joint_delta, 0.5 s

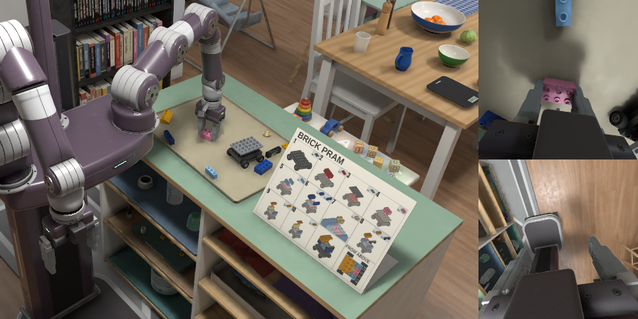R joints 1 3 22 121 -2 35 0, 349 -219 267, 0 0 -100, 0 -100 0, 94. L joints 105 66 5 93 -2 17 1, -50 569 23, 0 0 -100, 97 26 0, 46. Torso joints 780. Base. Camera 1178 -671 1283, -51 60 -61, 70 71 11

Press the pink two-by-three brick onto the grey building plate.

L490470498520507516534490 B500500500
